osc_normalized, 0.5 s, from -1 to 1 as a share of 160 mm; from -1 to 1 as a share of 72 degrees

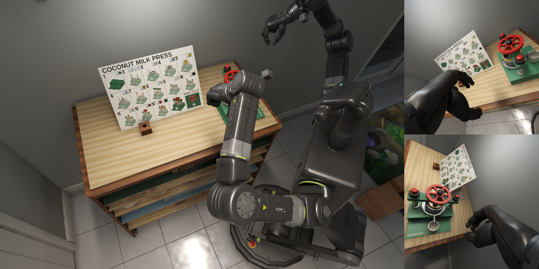R 374 -378 330, -3 -1 -100, 99 16 -3, 8, tips 15 35 124, 23 58 126, 6 58 125, -10 40 66, -22 39 59. L 425 37 311, -1 1 -100, -88 47 2, 60, tips 15 -9 124, 24 -84 125, 7 -84 125, -10 -40 66, -21 -39 60. Base. Camera 255 575 977, 23 -50 -83, -90 -43 1

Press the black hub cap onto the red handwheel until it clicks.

done
